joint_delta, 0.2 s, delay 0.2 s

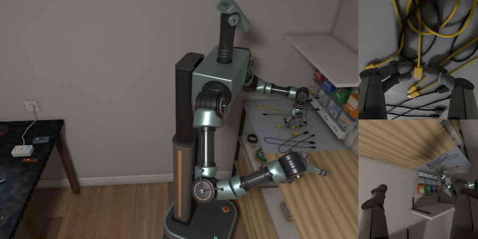R joints 11 40 121 85 -80 -127, 477 -177 286, 30 76 -58, -93 36 0, 126, tips 0 -75 146, 12 74 147, -12 74 147. L joints 2 39 90 42 -91 -161, 431 446 3, 2 -6 -100, 95 32 0, 22, tips 0 20 130, 12 -19 131, -12 -19 130. Torso joints 799. Base. Camera 324 -1097 1096, -32 73 -60, 91 40 0

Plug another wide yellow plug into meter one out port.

R502497499498497500500t500500500i500500500m500500500 L503490488486506492501t500500500i500500500m500500500 B500500500
